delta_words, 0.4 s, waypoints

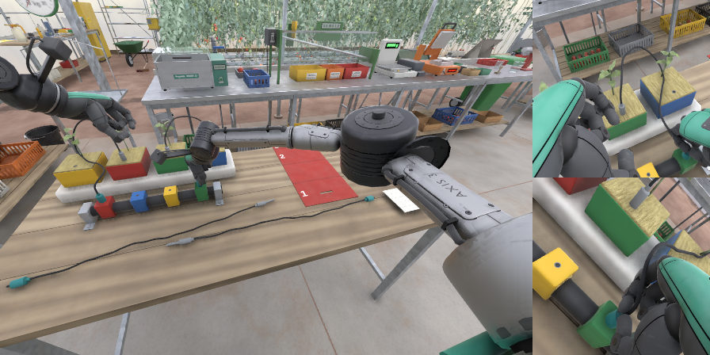R -201 414 476, -3 100 0, -52 -1 85, 0, tips 15 38 103, 19 53 104, 6 45 63, -10 43 56, -22 42 51. L -322 238 445, 50 86 10, 18 1 -98, 17, tips 17 -24 106, 17 -69 108, 6 -43 74, -10 -40 66, -21 -39 59. Base. Head -16 35. Camera 1350, 1 64 77, 100 -2 0

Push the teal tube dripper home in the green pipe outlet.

R right 2 up 2 tipnear 1 tipright 1t503508498i501491498m500500501r499500500l500500500 L left 1 down 1 away 2 tipaway 0t500500500i500500500m500500500r500500499l500500500 B500500500
